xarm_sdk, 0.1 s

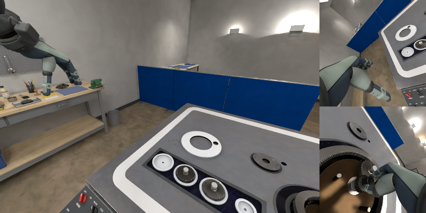R 526 -582 90, 0 -1 -100, 94 -33 0, 10, tips 15 24 104, 14 56 105, 5 38 53, -9 36 47. L 433 356 538, 0 0 -100, -100 0 0, 81, tips 13 10 103, 18 -89 104, 3 -89 105, -11 -90 102. Base. Camera 144 19 643, 88 20 -42, 22 -97 0
right.set_servo_cartesian([525.8, -582.3, 89.8, -179.9, 0.5, 70.7])
right.set_gripper_position(110)
right.move_thumb(14.6, 24.0, 104.2)
right.move_index(14.4, 55.9, 105.2)
right.move_middle(5.4, 38.0, 52.9)
right.move_ring(-8.7, 36.4, 46.8)
left.set_servo_cartesian([433.3, 355.7, 538.3, 179.9, 0.0, -90.0])
left.set_gripper_position(850)
left.move_thumb(12.6, 10.3, 103.3)
left.move_index(17.7, -89.0, 104.3)
left.move_middle(3.4, -89.5, 105.3)
left.move_ring(-10.6, -90.1, 102.1)
base.move(0.0, 0.0, 0.0)

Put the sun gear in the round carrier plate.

right.set_servo_cartesian([527.5, -582.7, 90.2, -179.8, 0.4, 71.2])
right.set_gripper_position(0)
right.move_thumb(16.1, 43.0, 97.3)
right.move_index(16.1, 37.3, 98.4)
right.move_middle(5.5, 38.0, 52.8)
right.move_ring(-8.7, 36.5, 46.8)
left.set_servo_cartesian([433.2, 355.7, 538.3, 179.9, -0.1, -90.0])
